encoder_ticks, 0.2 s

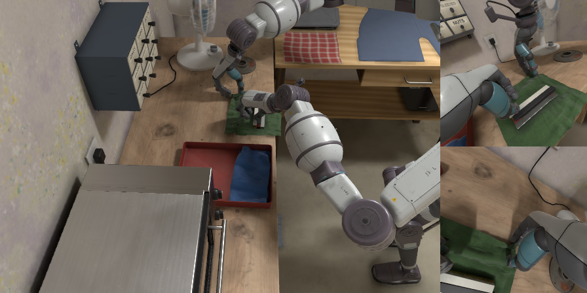R joints 100 44 -80 89 64 -79 57, 797 -216 858, -36 6 -93, 92 -18 -36, 38, tips 21 29 153, 30 87 155, 6 88 155. L joints 80 33 -67 112 30 -60 59, 716 -75 870, 10 -29 -95, -92 33 -20, 10, tips 21 -43 153, 30 -73 154, 6 -73 154. Torso joints 435. Base. Camera 700 984 1855, 9 -67 -74, -100 -9 -4
3188,2545,1137,3066,2778,1147,2698,38,21,29,153,30,87,155,6,88,155,2953,2423,1281,3318,2388,1360,2719,10,21,-43,153,30,-73,154,6,-73,154,435,0,0,2048

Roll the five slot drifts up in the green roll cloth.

3178,2552,1139,3089,2762,1132,2765,38,21,29,153,30,87,155,6,87,155,2953,2423,1281,3319,2387,1361,2719,10,21,-43,153,30,-73,154,6,-74,154,435,0,0,2048
